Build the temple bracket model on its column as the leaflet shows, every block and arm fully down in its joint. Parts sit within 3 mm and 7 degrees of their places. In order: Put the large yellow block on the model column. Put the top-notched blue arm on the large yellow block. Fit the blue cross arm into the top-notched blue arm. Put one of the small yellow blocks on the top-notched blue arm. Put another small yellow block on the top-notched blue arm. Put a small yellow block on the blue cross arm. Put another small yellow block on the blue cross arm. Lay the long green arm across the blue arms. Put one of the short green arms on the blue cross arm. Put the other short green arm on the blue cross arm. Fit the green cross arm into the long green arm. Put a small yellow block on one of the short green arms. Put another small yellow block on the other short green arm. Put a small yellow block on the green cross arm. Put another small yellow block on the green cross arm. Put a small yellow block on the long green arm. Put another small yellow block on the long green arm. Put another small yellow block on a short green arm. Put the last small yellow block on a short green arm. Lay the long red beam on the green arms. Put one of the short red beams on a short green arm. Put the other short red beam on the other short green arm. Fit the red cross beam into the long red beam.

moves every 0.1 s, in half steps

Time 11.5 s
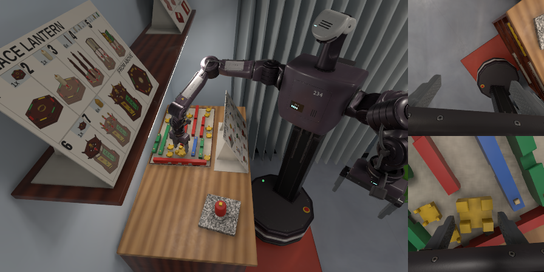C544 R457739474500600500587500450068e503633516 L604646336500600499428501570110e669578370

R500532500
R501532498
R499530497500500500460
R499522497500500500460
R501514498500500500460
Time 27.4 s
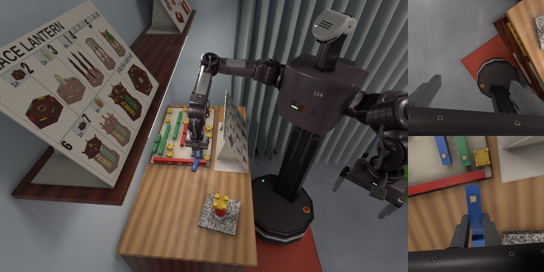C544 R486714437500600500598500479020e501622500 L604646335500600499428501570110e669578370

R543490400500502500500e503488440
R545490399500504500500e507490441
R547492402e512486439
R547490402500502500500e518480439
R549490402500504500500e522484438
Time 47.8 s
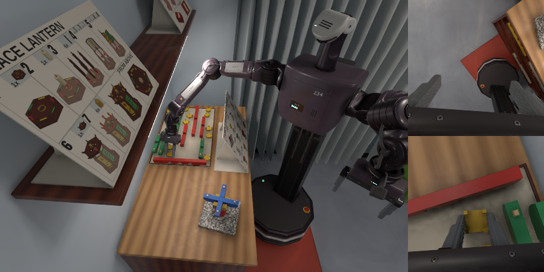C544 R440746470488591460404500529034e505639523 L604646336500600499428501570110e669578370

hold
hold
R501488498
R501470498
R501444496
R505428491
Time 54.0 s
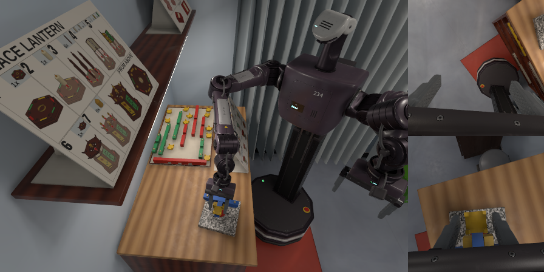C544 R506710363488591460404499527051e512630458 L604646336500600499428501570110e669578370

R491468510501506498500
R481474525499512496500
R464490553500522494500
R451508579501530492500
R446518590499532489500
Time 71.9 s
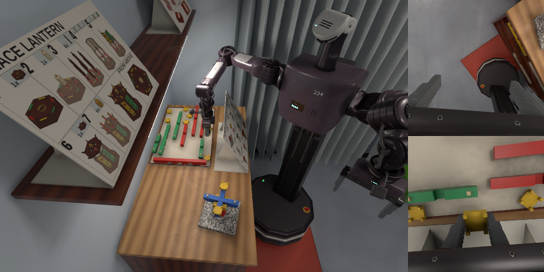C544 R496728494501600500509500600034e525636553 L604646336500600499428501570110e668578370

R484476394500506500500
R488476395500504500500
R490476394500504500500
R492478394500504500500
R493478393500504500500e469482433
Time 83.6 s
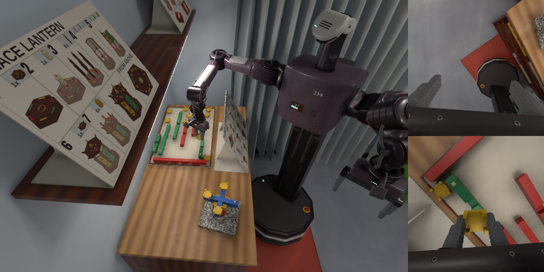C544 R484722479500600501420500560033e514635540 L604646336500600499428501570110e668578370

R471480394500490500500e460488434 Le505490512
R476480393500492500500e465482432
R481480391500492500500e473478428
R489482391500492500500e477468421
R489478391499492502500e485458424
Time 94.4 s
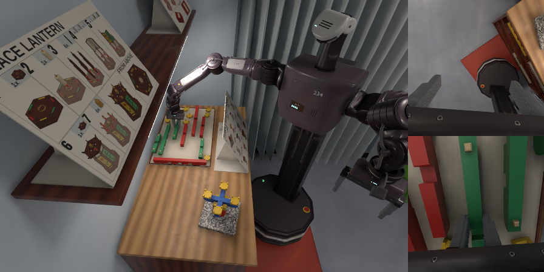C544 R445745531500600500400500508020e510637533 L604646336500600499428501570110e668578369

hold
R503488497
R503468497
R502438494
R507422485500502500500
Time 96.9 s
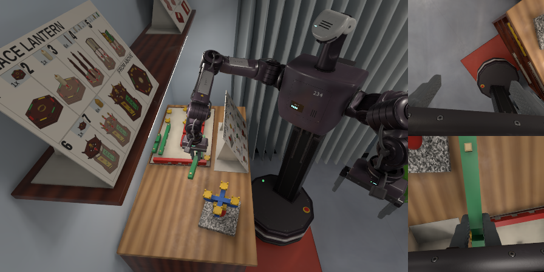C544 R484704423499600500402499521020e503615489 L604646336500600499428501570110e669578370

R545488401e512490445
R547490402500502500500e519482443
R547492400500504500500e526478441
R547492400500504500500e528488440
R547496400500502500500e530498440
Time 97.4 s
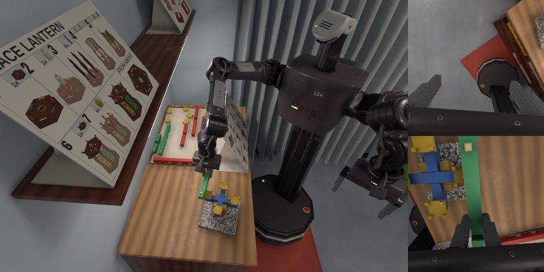C544 R498700396500600500403500524020e511613465 L604646336500600499428501570110e669578370

R545496401500502500500
R542498411500504500500
R537502419
R525508437500502500500
R515510454
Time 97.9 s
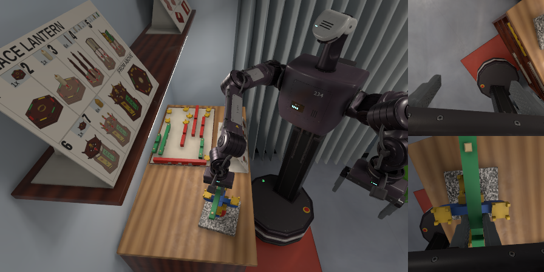C544 R508700376500600500404500526020e526617443 L604646335500600499428501570110e669578370

R507514471
R502516480
R500514487
R499512491
hold
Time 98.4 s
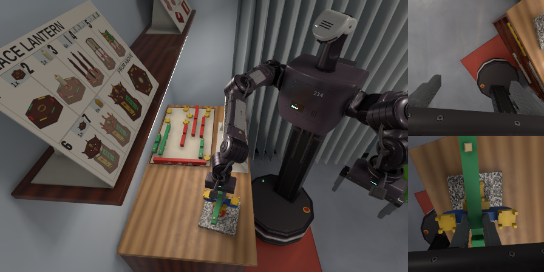C544 R509703373500600500404500526020e530620440 L604645336500600499428501570110e669578370

hold
hold
R497510495
R497518497
R497520495
R496518492
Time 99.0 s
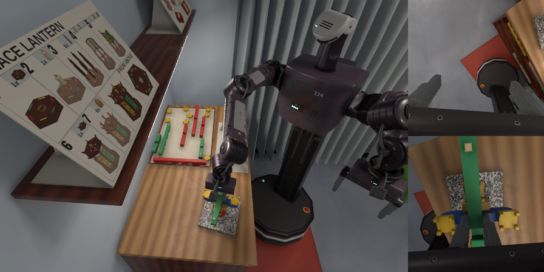C544 R510705373500600500404500526020e529621440 L604646336500600499428501570110e669578370

R498516493
R498514493
R497510495
hold
hold
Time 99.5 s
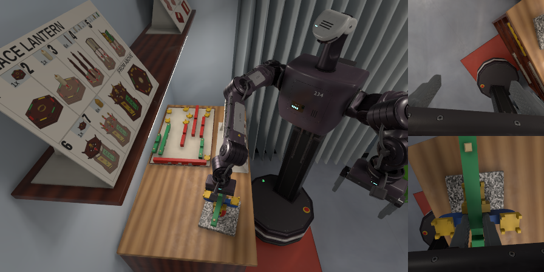C544 R510707373500600500404500526020e529622440 L604646336500600499428501570110e669578370

hold
R498506493500500500517
hold
hold
hold
hold
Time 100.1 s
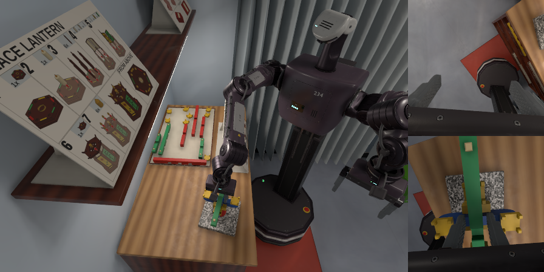C544 R510708373500600500403500526037e529622440 L604646336500600499428501570110e669578370

R496504494
hold
hold
hold
hold
R498488493
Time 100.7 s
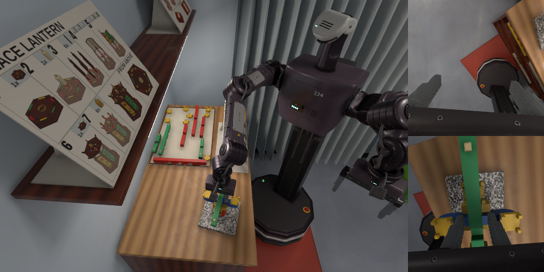C544 R510707374500600499404500526037e528622440 L604646336500600499428501570110e669578370

R497472495
R490468511
R481474532500498500500
R466484558500496500500
R457496581501496498497
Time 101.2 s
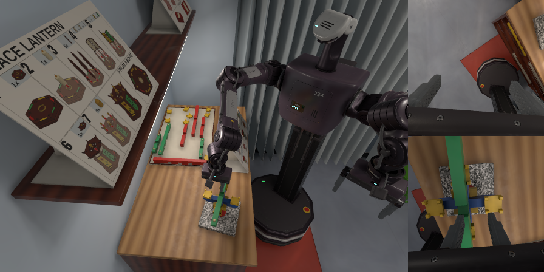C544 R504700384499600499403500524037e521615449 L604646336500600499428501570110e669578370

R453504592501494498500
R453508592
R458512591502496501500e453482613
R462520591502494501500
R466532590503494499500
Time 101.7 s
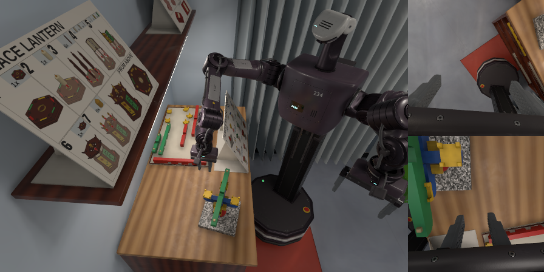C544 R493703411500600499402500519037e507612475 L604646336500600499428501570110e669578370

R468542591503494499500
R474546593
R478548592500496500500
R483548591500494500500
R487548592502494501500
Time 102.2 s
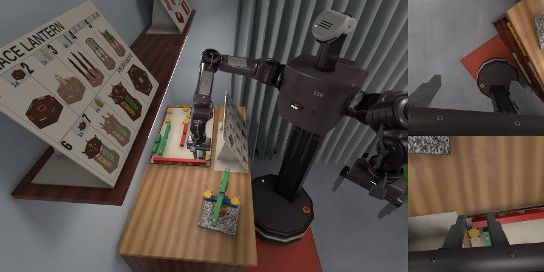C544 R487715438500600499401500514034e502617498 L604645336500600499428501570110e669578370

R491548592502496501500
R494546590501496498497e512538611
R497548594501494498500e520552618
R499548592502494501500
R502544583502496501500
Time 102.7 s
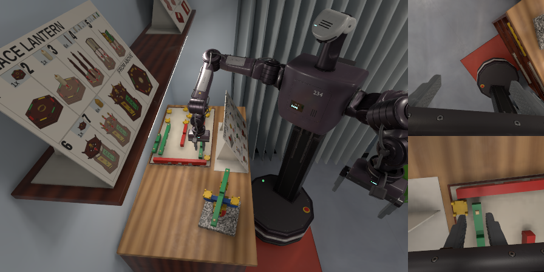C544 R486728465500600500400500509031e505627522 L604645336500600499428501570110e669578369

R505540569e535532587
R503536549502498501500e529530566
R500528532502498501500
R499522516
R499520508
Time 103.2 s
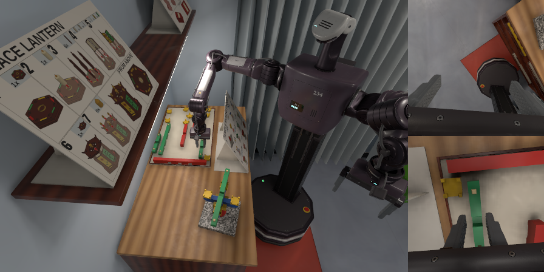C544 R486735476500600500400500508031e509632533 L604646336500600499428501570110e668578369

R499514502
R501510498
hold
hold
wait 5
R499510497
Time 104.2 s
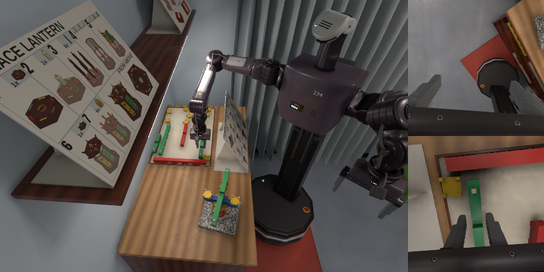C544 R487737476500600500400500508031e509633532 L604646336500600499428501570110e668578370

R499518497500498500500
R499524497
R499526497
R499524496
R501522498500500500470e511512518
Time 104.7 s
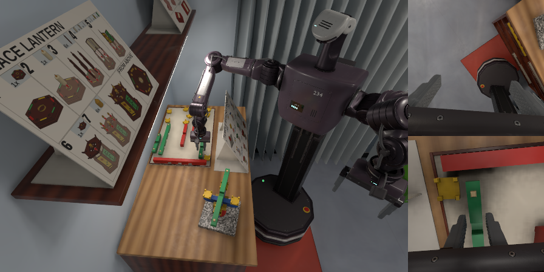C544 R486743476500600500400500507031e508634530 L604646336500600499428501570110e668578370

R499516497e513512519
R499510497
R501506496
R501504496
hold
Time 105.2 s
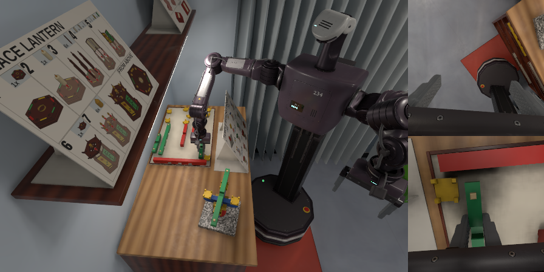C544 R486745476500600500400500507020e508635530 L604646336500600499428501570110e669578369

hold
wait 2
R499486497
R499466497
R502442494
R500424487
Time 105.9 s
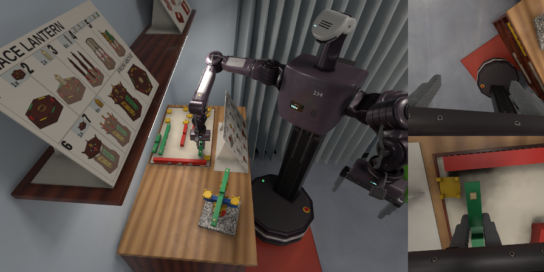C544 R486737476500600500400500507020e510634533 L604646336500600499428501570110e669578369

R496430454500504500500
R493446420501506498500
R490456400503506499500
R490458396502506501500
R493458399500504500500e484472440
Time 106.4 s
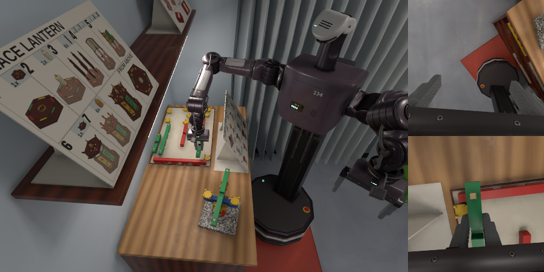C544 R485721456500600500401500512020e504630519 L603646335500600499428501570110e668578369

R497458400500504500500e488462439
R501458401500506500500e494458435
R503460400500506500500e500458437
R504460398499506502500e504466436
R506460399500506500500e511462434
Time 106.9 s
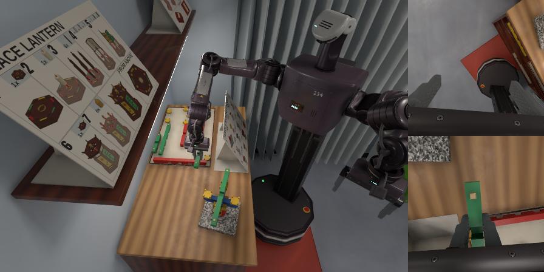C544 R485709429500600500401500517020e502619493 L604646336500600499428501570110e669578370

R508462399500506500500e515466433
R512464399499506502500e522468433
R518470399500504500500e527474431
R521472397500504500500e531482430
R521476397499506502500
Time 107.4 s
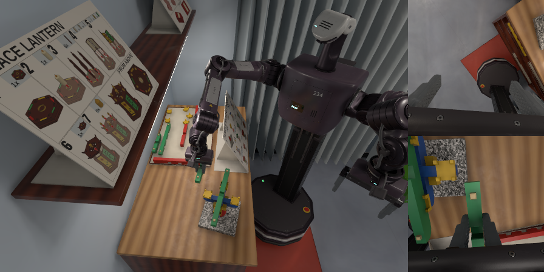C544 R489698401500600500402500522020e511612466 L604646336500600499428501570110e669578370

R523480398499506502500e544490430
R520492406500506500500e549494434
R513508420
R507524446500502500500
R499532470
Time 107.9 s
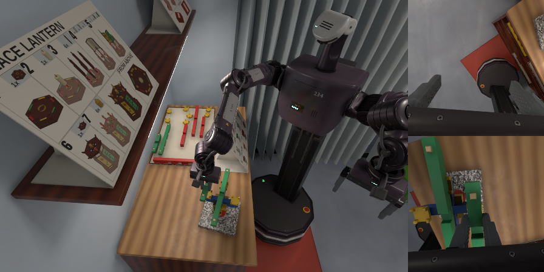C544 R495697379500600500403500526020e527617443 L604646335500600499428501570110e669578370

R496530486
R496524492
R496518492
R496512492
R498508493
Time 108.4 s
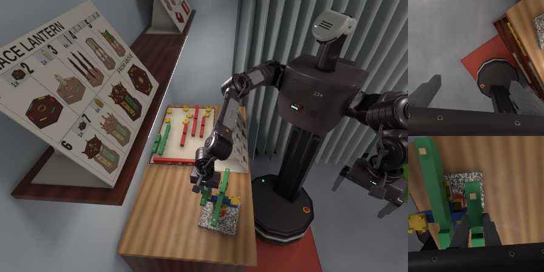C544 R495703378500600499403500526020e527620442 L604645336500600499428501570110e669578370

hold
hold
hold
R496510494
R496516492
R496518492
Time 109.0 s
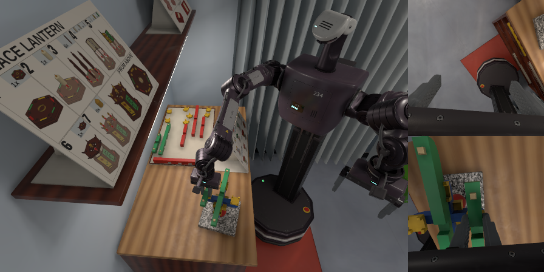C544 R495704378500600499403500526020e527621442 L604645336500600499428501570110e669578370

R496514492502502501500
R496514494
R496514494
R496512494
R496512492
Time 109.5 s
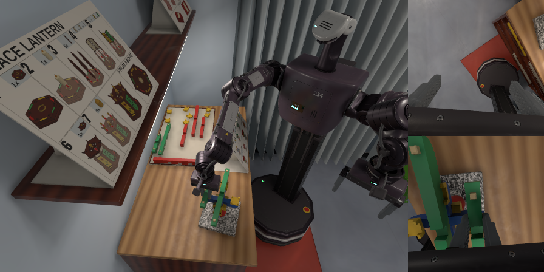C544 R495707378500600500404500527020e527623441 L604646336500600499428501570110e669578370

hold
hold
R498504493
hold
hold
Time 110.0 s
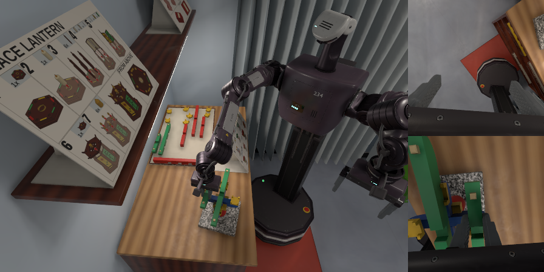C544 R495708378500600500404500527020e527623441 L604646336500600499428501570110e669578370

R496506494501500498516
R496504494
hold
R496504492502500501500
hold
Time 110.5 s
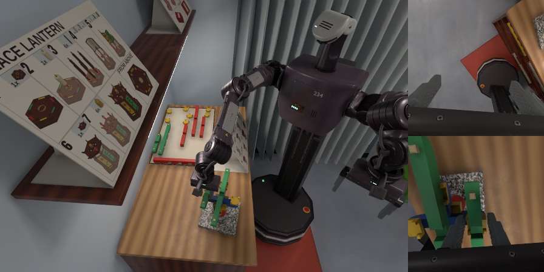C544 R495707378500600500404500527036e527623441 L604646336500600499428501570110e669578370

hold
R496504494
hold
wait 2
R496488492
R495474496500502500509
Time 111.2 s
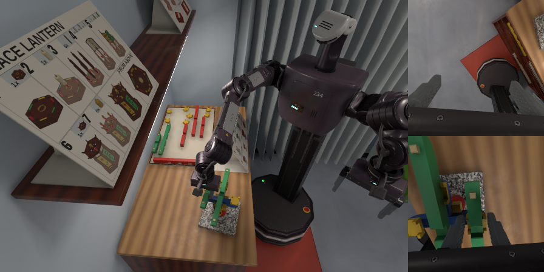C544 R495706378500600500404500527036e528622441 L604646336500600499428501570110e669578370

R488470511499506502500
R476472530501512504516
R459482556502520507500
R447496578501526509520
R443502584499528508500
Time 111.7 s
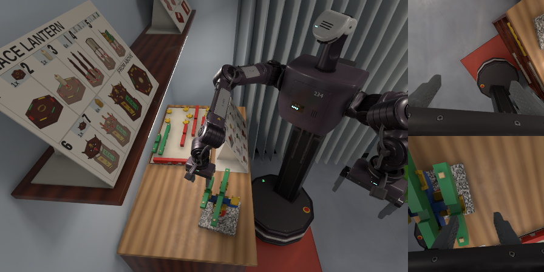C544 R487700391494600500409495541056e517615455 L604646336500600499428501570110e669578370

R442504586499528508503
R442510586499528510500
R443516585499528510504
R443520585499528510500e469496601
R442526586499528510500e476498599
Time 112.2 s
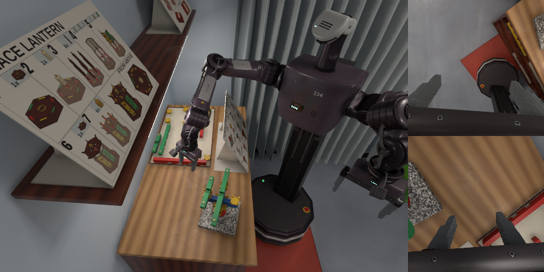C544 R471702416485599501424488564063e506613478 L604645336500600499428501570110e669578370

R443530584497528510500
R443532584496528511503
R443534584496528511500
R444534583494528511500
R446532583494528511500e496534596
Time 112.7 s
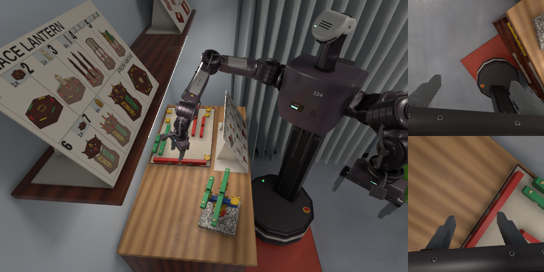C544 R456711441476597502446485583066e502618498 L604645336500600499428501570110e669578370

R445532585494528511504e501542595
R442532586494526511500e508540593
R443532584492526512500e513528584
R443532584492528512500e516530579
R446532583492526510503
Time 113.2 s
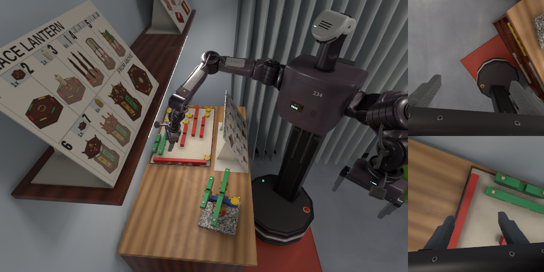C544 R440719466466594502471487595070e503628517 L604646336500600499428501570110e669579370

R445532585492526510500
R445532585490526511503
R445532585489526513500
R446530581490526511500
R453528573491524510500
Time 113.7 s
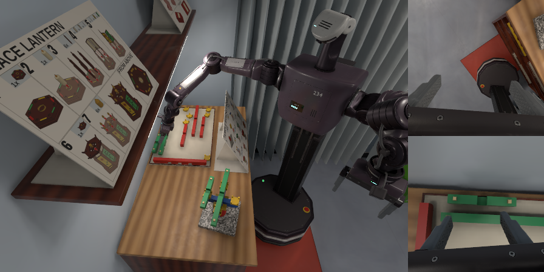C544 R425728490457590504497495600076e507633527 L604645336500600499428501570110e669578370

R459528560491518510500
R471526545494512506500
R480522529497506503500
R489518515
R496516507
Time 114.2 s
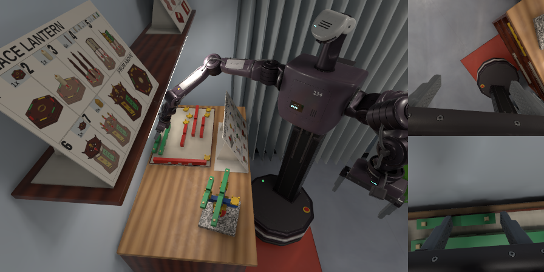C544 R417734503453588503507500600076e507636528 L604646336500600499428501570110e669578370

R498512499
R499510497
hold
R503504499
hold
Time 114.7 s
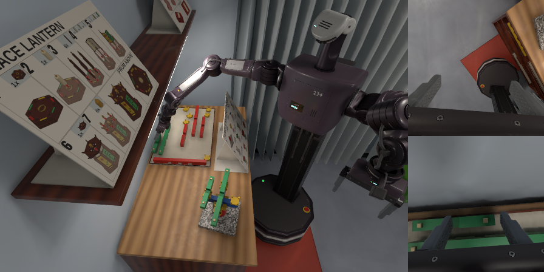C544 R417736503453588503507500600076e507637528 L604646336500600499428501570110e669578370

hold
hold
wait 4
R503512497
R503522497
R501528496502500501500
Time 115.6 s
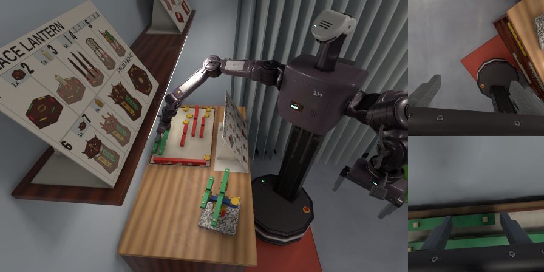C544 R417739503453588504507500600076e507638527 L604646336500600499428501570110e669578370

R501530496502500501460
R501524496500500500460
R501514498500500500460
hold
R503504497500500500460
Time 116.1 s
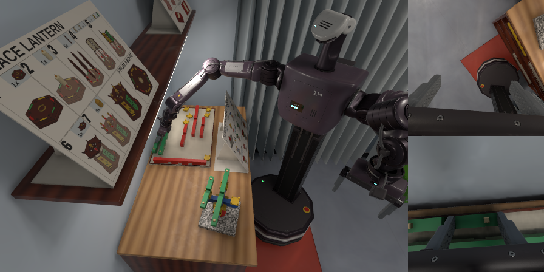C544 R417743503453588504507500600066e506640525 L604646336500600499428501570110e669578370

R501504496500500500490
R501504496500500500490
R501504498501500498490
hold
R501504496500500500500
hold
